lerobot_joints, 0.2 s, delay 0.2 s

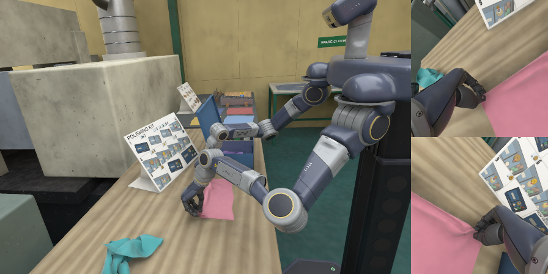R joints 24 48 -64 77 27 -80 39, 564 -104 29, -20 0 -98, 98 1 -20, 0, tips 15 37 125, 21 52 126, 3 51 127, -13 47 122, -27 49 109. L joints 31 54 -75 79 34 -76 43, 562 125 28, -20 0 -98, -98 0 20, 0, tips 15 -38 125, 22 -51 126, 9 -51 126, -12 -47 122, -28 -48 109. Torso joints 597. Base. Camera 363 849 603, 18 -92 -35, -98 -17 -8
{"right_j1.pos": 23.9, "right_j2.pos": 48.5, "right_j3.pos": -64.2, "right_j4.pos": 77.0, "right_j5.pos": 27.3, "right_j6.pos": -79.7, "right_j7.pos": 38.5, "right_grip.pos": 0, "right_thumb_x.pos": 14.5, "right_thumb_y.pos": 36.9, "right_thumb_z.pos": 125.4, "right_index_x.pos": 20.7, "right_index_y.pos": 51.8, "right_index_z.pos": 125.7, "right_middle_x.pos": 3.3, "right_middle_y.pos": 50.7, "right_middle_z.pos": 127.1, "right_ring_x.pos": -12.8, "right_ring_y.pos": 46.7, "right_ring_z.pos": 122.0, "right_little_x.pos": -27.1, "right_little_y.pos": 48.9, "right_little_z.pos": 109.5, "left_j1.pos": 30.6, "left_j2.pos": 53.6, "left_j3.pos": -74.7, "left_j4.pos": 78.8, "left_j5.pos": 34.2, "left_j6.pos": -76.0, "left_j7.pos": 42.7, "left_grip.pos": 0, "left_thumb_x.pos": 15.4, "left_thumb_y.pos": -38.0, "left_thumb_z.pos": 125.0, "left_index_x.pos": 22.3, "left_index_y.pos": -50.7, "left_index_z.pos": 125.8, "left_middle_x.pos": 8.5, "left_middle_y.pos": -50.8, "left_middle_z.pos": 126.2, "left_ring_x.pos": -12.2, "left_ring_y.pos": -46.9, "left_ring_z.pos": 121.7, "left_little_x.pos": -27.9, "left_little_y.pos": -48.4, "left_little_z.pos": 109.0, "t1.pos": 596.6, "forward.pos": 0.0, "left.pos": 0.0, "turn_left.pos": 0.0}

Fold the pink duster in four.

{"right_j1.pos": 23.2, "right_j2.pos": 49.9, "right_j3.pos": -65.1, "right_j4.pos": 74.2, "right_j5.pos": 28.8, "right_j6.pos": -77.7, "right_j7.pos": 38.5, "right_grip.pos": 0, "right_thumb_x.pos": 17.8, "right_thumb_y.pos": 64.5, "right_thumb_z.pos": 114.3, "right_index_x.pos": 19.6, "right_index_y.pos": 38.0, "right_index_z.pos": 119.8, "right_middle_x.pos": 4.4, "right_middle_y.pos": 40.9, "right_middle_z.pos": 122.0, "right_ring_x.pos": -12.7, "right_ring_y.pos": 46.6, "right_ring_z.pos": 122.0, "right_little_x.pos": -27.0, "right_little_y.pos": 48.8, "right_little_z.pos": 109.5, "left_j1.pos": 29.3, "left_j2.pos": 54.0, "left_j3.pos": -74.0, "left_j4.pos": 76.1, "left_j5.pos": 34.5, "left_j6.pos": -74.9, "left_j7.pos": 42.3, "left_grip.pos": 0, "left_thumb_x.pos": 20.6, "left_thumb_y.pos": -79.7, "left_thumb_z.pos": 102.0, "left_index_x.pos": 17.6, "left_index_y.pos": -25.7, "left_index_z.pos": 112.8, "left_middle_x.pos": 4.8, "left_middle_y.pos": -38.6, "left_middle_z.pos": 119.5, "left_ring_x.pos": -12.2, "left_ring_y.pos": -47.5, "left_ring_z.pos": 121.7, "left_little_x.pos": -27.8, "left_little_y.pos": -49.0, "left_little_z.pos": 108.9, "t1.pos": 596.0, "forward.pos": 0.0, "left.pos": 0.1, "turn_left.pos": 0.0}
